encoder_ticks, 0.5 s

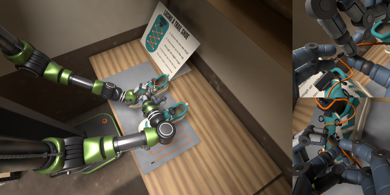R joints 15 3 86 78 -105 50, 513 -124 149, 36 65 -67, 45 -75 -49, 0, tips 0 -8 145, 12 6 145, -12 -21 97. L joints -37 -3 70 129 -10 -96, 532 -100 150, 88 -37 29, -1 -63 -77, 15, tips 0 17 129, 12 -15 131, -12 -15 131. Torso joints 743. Base. Camera 356 -367 800, 19 36 -91, 88 -47 0
2215,2078,3025,2930,855,2622,0,0,-8,145,12,6,145,-12,-21,97,1622,2014,2846,3517,1930,956,15,0,17,129,12,-15,131,-12,-15,131,743,0,0,2048

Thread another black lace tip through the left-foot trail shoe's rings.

2215,2077,3025,2930,855,2622,0,0,-7,144,12,5,145,-12,-22,97,1625,2004,2854,3516,1927,956,15,0,17,129,12,-15,131,-12,-15,131,743,0,0,2048
